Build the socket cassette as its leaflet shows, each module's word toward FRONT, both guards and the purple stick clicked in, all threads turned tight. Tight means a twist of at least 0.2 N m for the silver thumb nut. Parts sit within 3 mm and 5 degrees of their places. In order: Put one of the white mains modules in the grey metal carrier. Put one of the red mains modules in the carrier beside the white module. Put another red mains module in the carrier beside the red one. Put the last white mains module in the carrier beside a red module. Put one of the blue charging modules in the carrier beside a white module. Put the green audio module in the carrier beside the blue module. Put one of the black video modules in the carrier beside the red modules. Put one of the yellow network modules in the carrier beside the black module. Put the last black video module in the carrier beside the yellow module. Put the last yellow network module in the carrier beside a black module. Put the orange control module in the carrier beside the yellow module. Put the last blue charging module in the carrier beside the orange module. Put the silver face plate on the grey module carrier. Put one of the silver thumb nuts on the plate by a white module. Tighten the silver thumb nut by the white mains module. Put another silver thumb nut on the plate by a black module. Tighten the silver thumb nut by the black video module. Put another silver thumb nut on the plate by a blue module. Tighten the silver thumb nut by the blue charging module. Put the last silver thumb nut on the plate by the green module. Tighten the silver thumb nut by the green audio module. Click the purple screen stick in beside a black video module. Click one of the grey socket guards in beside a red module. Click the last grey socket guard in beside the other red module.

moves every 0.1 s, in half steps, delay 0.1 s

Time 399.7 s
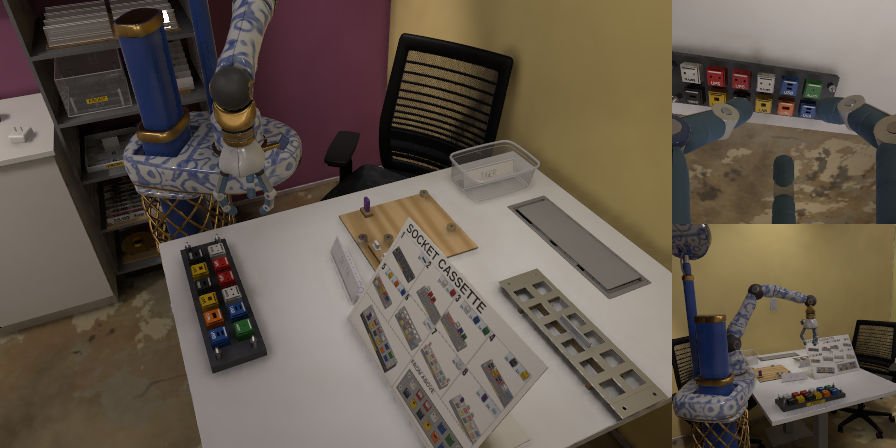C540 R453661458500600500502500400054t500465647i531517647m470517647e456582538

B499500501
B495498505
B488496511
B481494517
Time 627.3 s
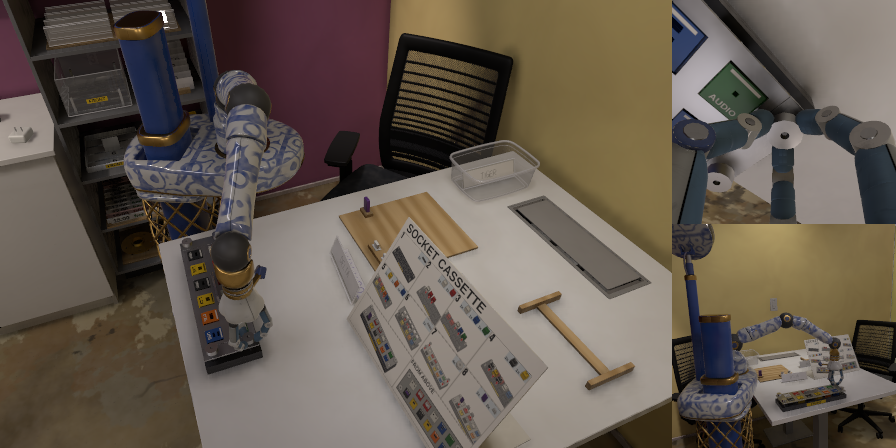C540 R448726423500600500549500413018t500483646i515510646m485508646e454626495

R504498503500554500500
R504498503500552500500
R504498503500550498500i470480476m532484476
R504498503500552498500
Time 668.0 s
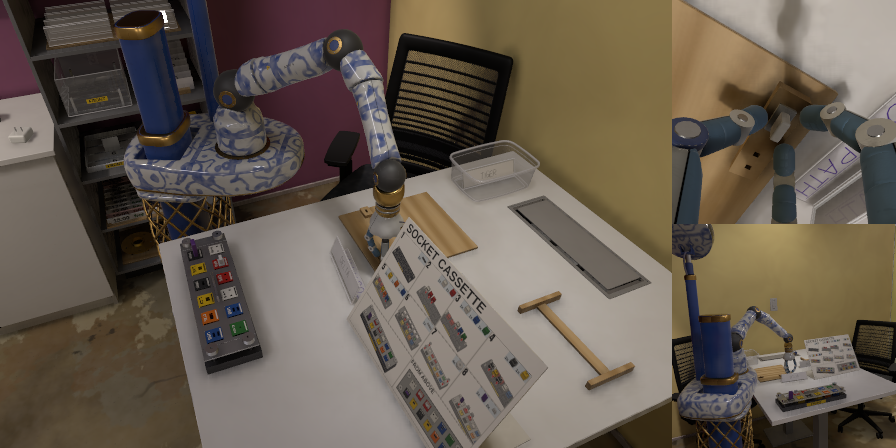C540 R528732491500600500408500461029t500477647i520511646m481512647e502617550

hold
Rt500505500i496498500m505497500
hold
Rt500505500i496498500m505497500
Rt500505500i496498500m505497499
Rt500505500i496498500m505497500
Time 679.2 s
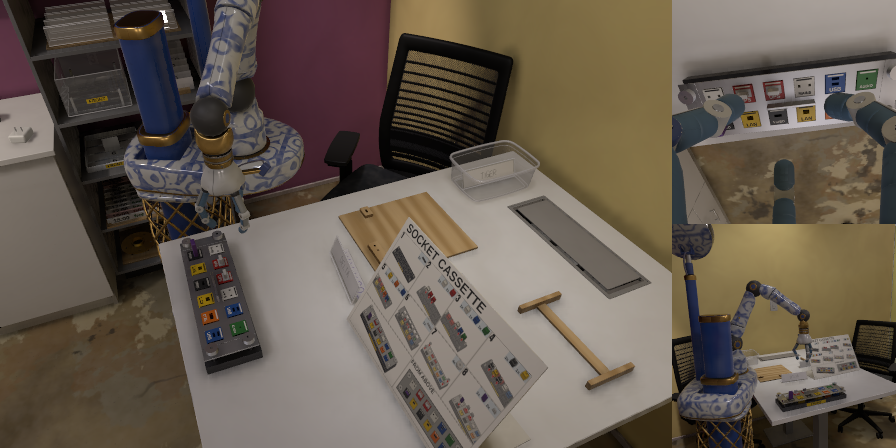C540 R439679469501600500479500402066t500459647i536521647m465520647e449576540

R506492499500490500500
R500498500
hold
hold
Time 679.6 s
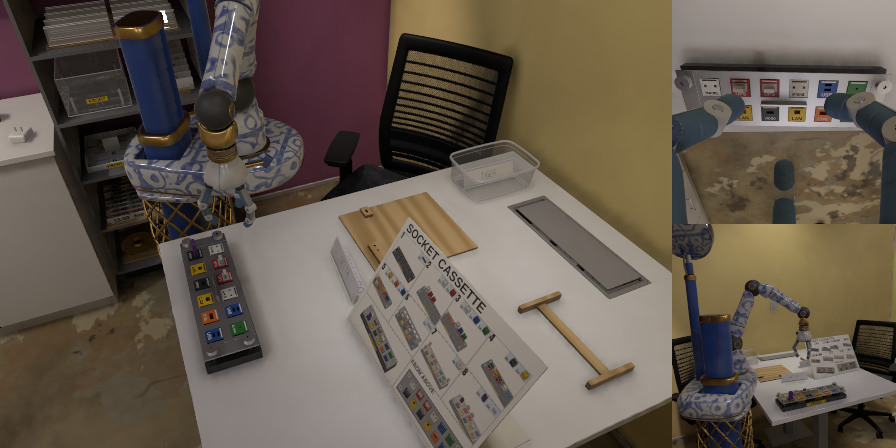C540 R440677469500600500486500401066t500459647i536521647m465520647e449576541

hold
hold
hold
hold
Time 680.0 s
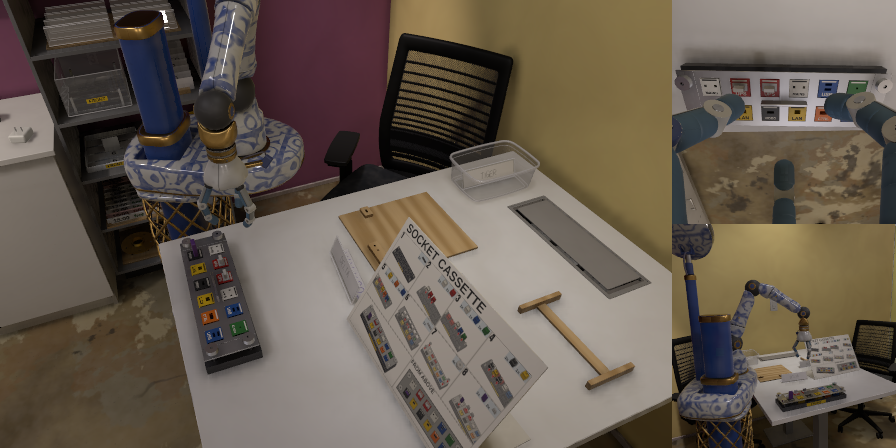C540 R440677469500600500486500401066t500459647i536521647m465520647e449576541

hold
hold
hold
hold
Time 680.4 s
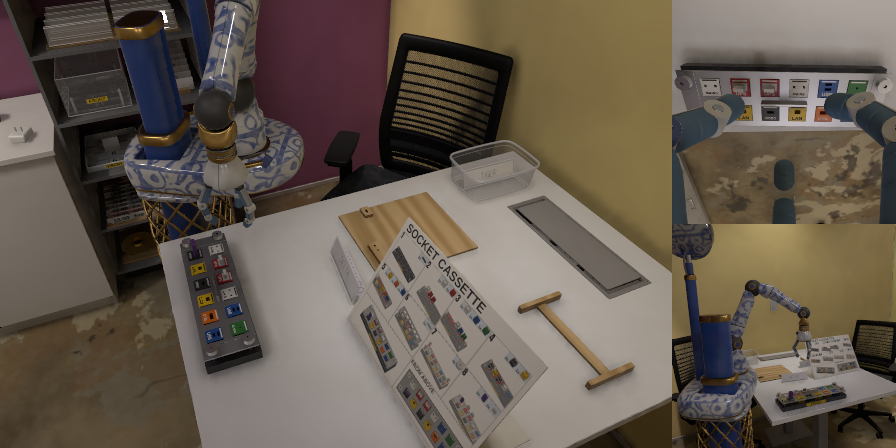C540 R440677469500600500486500401066t500459647i536521647m465520647e449576541

done
